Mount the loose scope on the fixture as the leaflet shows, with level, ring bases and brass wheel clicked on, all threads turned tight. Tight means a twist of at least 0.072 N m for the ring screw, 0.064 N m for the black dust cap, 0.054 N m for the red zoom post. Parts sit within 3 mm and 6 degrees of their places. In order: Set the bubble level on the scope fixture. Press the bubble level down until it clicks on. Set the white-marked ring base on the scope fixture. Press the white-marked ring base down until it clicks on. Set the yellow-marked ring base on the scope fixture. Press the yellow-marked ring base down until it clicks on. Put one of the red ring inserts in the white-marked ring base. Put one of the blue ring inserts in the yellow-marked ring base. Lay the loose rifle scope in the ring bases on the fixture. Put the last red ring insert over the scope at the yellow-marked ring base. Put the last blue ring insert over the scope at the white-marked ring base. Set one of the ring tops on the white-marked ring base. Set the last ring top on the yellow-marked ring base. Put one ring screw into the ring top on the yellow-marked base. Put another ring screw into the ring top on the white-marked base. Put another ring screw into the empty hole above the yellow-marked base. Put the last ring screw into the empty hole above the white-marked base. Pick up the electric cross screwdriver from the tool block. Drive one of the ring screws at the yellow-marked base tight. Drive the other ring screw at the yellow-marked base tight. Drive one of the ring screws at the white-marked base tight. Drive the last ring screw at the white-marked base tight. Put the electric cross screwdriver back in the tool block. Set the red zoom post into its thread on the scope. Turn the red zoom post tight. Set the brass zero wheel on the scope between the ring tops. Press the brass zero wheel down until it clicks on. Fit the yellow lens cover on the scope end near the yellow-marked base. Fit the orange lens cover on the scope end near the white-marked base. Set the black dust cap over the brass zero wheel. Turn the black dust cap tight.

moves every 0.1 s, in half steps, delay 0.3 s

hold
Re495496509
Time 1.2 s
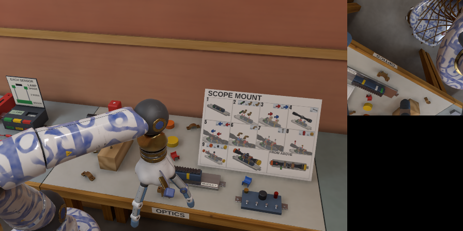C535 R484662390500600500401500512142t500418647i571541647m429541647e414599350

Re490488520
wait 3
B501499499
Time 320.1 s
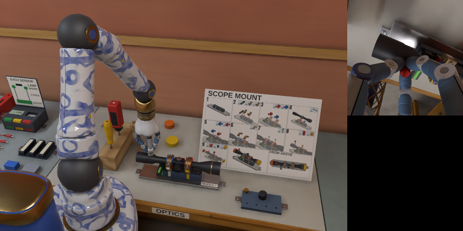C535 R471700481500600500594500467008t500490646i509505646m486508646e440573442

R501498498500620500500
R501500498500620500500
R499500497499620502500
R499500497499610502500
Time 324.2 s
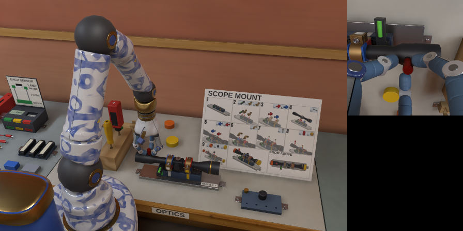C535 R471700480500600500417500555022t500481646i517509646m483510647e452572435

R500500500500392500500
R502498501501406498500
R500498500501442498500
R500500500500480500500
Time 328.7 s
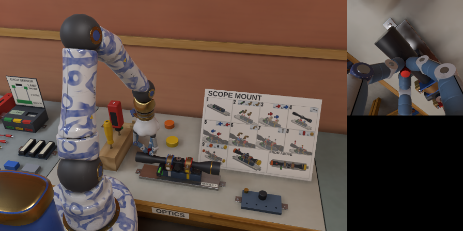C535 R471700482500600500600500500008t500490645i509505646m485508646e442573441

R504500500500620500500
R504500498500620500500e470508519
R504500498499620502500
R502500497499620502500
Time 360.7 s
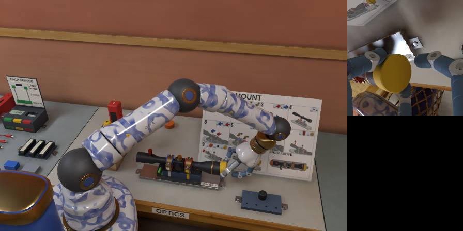C535 R542712464446583514519528406048t500464647i520511643m468519647e502622450

R496502500503502511500
R493498500
R492496502502500501500
R492498502
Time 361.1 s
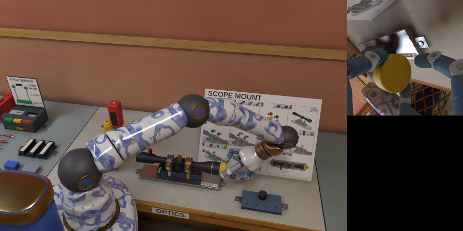C535 R540713464434573516515534407048t500464647i520511643m468519647e508632445

R492500502501500503500
R492500502
R492502502
R492500502
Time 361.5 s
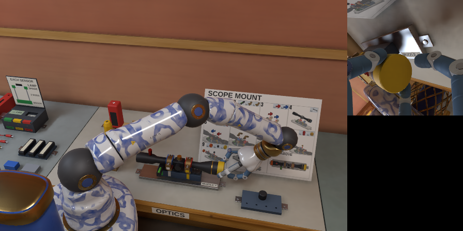C535 R539713465433572517514535407048t500464647i520511643m468519647e508632445

R495500501
hold
hold
Rt500508498m508492497
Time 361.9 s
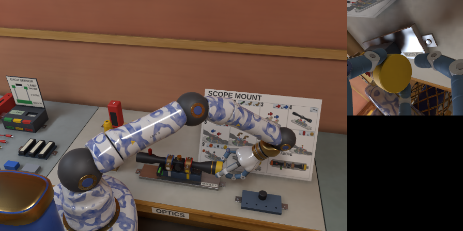C535 R537713465432572518513535407048t500464647i520511643m468519647e508631446

Rt500503499m503497499
Rt500499500m499500500
Rt500499500i501501500
Rt500498500i502501500m498500500
Rt500498500i503502500m498501500
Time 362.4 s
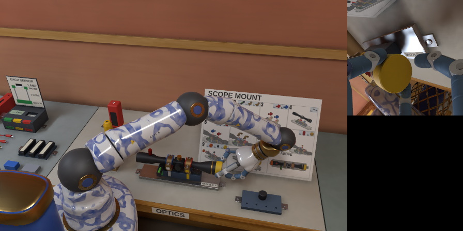C535 R537713465432572517513535407048t500464647i520511643m468519647e508631446

Rt500494500i508504501m495502500
Rt500492500i515508503m493504500
Rt500495500i514508503m496502500
Ri511506502
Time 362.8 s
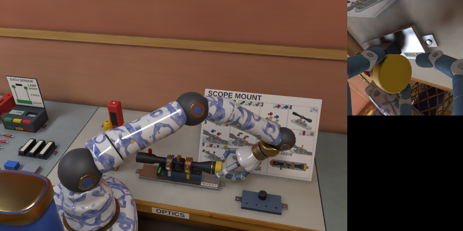C535 R537713465432572517513535407052t500461647i521512643m466520647e507631446

Ri506504501
R500500500
R501502498
hold
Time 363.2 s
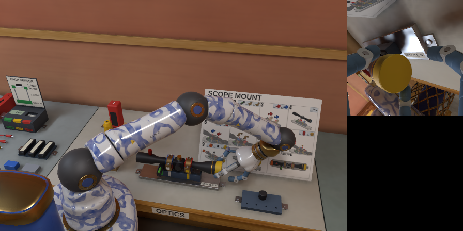C535 R537713465432572517513535407072t500455647i537521646m461523647e507631446

R503502499
hold
R503502499
hold
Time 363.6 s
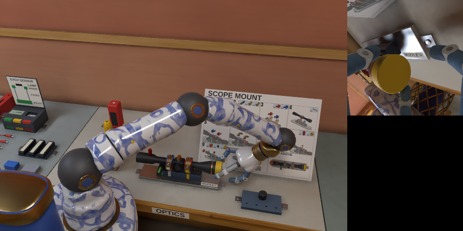C535 R537713465432572517513535407074t500455647i538522646m461523647e508631446

hold
hold
R503488499
R504474500
R493464503e489476510
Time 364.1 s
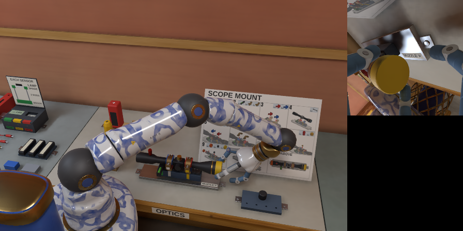C535 R538714465432572517513535407074t500455647i538522646m461523647e508632445

R480458506
R471458508
R470460507
R473474507
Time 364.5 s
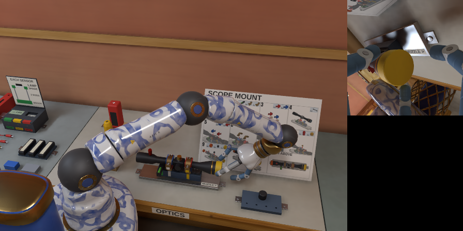C535 R538709465433572518513535407074t500455647i538522646m461523647e507629446

R479490504
R485500502
R489500503
hold
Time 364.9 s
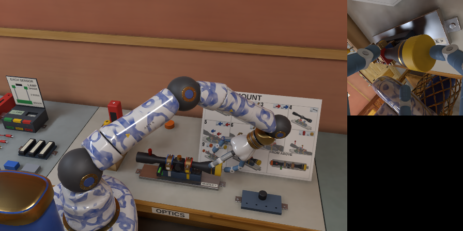C535 R532702467433572518513535407074t500455647i538522646m461523647e502619449

R497500501
hold
hold
R505498499
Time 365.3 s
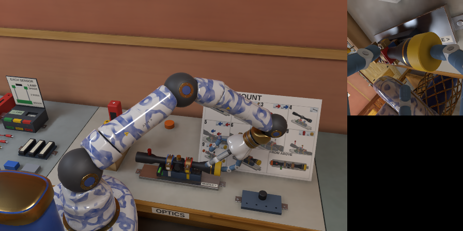C535 R529701467433572518513535407074t500455647i539523646m461523647e500618450

R514494497
R512494496
hold
hold
hold
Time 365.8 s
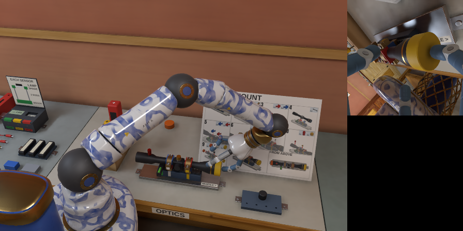C535 R531701467433572517513535407074t500455647i539523646m461523647e501619449

R502484501t500503500i496498500m504498500
R502464501500498500500t500514497i483490496m517490495
R487446506506494494500t500504499i495497499m505497499
R468440518515488483500t500498500i502501500m498501500
